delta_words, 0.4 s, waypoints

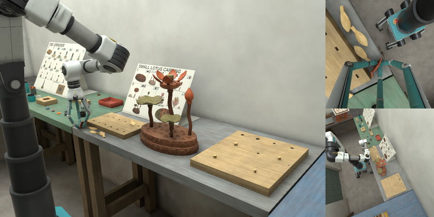R -436 530 1391, 3 100 -1, -97 3 23, 3, tips 0 -14 198, 7 3 197, -2 2 198. Base. Camera 543, -1 31 95, 100 4 0

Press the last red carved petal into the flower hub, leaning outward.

R up 6 close 2t500508497i490495496m511493494
